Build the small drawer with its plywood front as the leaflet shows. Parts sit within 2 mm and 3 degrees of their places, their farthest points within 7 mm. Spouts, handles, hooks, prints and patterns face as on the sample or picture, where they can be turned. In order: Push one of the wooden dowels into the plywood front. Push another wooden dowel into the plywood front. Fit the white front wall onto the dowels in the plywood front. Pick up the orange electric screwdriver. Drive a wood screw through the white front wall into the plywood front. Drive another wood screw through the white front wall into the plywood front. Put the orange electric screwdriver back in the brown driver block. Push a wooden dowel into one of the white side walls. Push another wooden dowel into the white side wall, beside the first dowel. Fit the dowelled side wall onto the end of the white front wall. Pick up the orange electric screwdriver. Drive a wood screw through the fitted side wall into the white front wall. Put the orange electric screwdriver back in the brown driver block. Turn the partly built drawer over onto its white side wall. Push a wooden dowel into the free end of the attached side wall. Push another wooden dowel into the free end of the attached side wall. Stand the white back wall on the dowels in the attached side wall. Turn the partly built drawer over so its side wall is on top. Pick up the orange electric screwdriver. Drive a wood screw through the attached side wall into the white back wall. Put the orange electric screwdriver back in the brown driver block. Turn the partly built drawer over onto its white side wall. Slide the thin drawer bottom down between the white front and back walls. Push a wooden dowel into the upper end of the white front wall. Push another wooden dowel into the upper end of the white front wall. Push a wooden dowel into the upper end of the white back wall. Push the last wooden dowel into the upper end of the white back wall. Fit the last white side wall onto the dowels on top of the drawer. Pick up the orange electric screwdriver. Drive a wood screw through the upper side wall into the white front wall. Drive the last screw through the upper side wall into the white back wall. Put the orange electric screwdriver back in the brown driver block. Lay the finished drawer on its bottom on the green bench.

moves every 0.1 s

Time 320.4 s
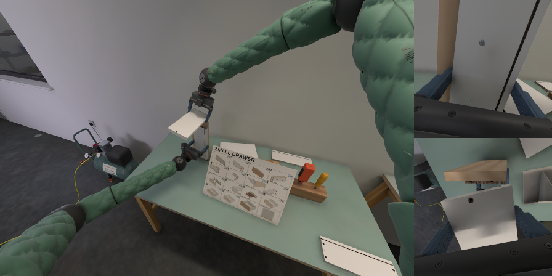C539 R487607424475597501588523458100e583490345 L491663437557500582582500443100e370645304

R494520498497511485500e459517515
R494519499498510486500e461520515
R494518498498509487500e467524515
R496517498499508489500e475527515
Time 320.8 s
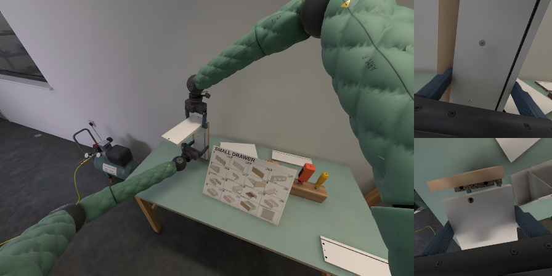C539 R484615424494600501584505447100e568493348 L492663437557500582582500443100e370645304

R498516498499505494500e490532516
R500515498e502534516 L502497499
R502508499e505527512
Re501519509
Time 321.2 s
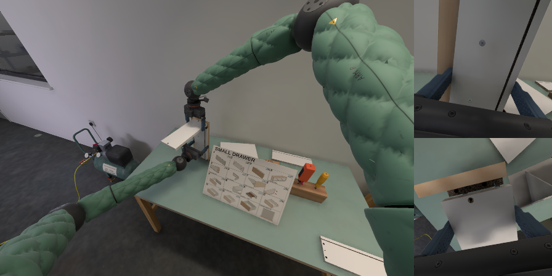C539 R484622424500600501582500443100e568500352 L492663437557500582582500443100e370644304

R500497498
hold
hold
hold
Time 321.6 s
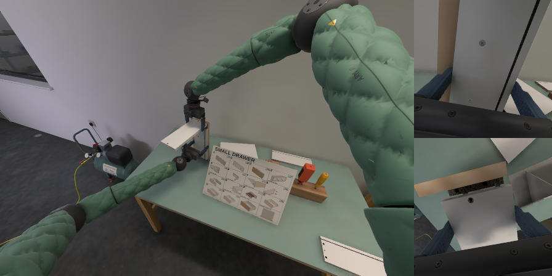C539 R484622424500600501582500443100e568501352 L492664437557500582582500443100e371645304

hold
hold
R502497498
R503497498
